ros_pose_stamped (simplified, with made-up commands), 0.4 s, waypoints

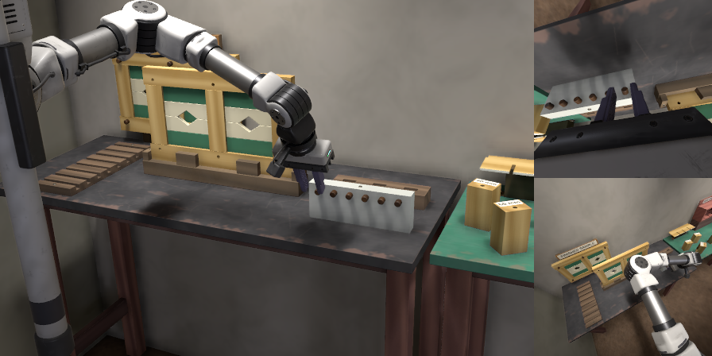R 666 -373 92, 45 0 -89, -1 100 0, 26. Base. Camera -528 -890 630, 82 43 -37, 45 -89 -4
pose: {position: {x: 0.6661, y: -0.3732, z: 0.0924}, orientation: {x: -0.003, y: 0.973, z: 0.000, w: 0.231}}
gripper: {position: 0.0258}
base: {forward: 0.0000, left: 0.0000, turn_left: 0.000}

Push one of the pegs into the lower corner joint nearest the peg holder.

pose: {position: {x: 0.6859, y: -0.3719, z: 0.0730}, orientation: {x: 0.001, y: 0.973, z: -0.001, w: 0.231}}
base: {forward: 0.0002, left: -0.0001, turn_left: 0.000}
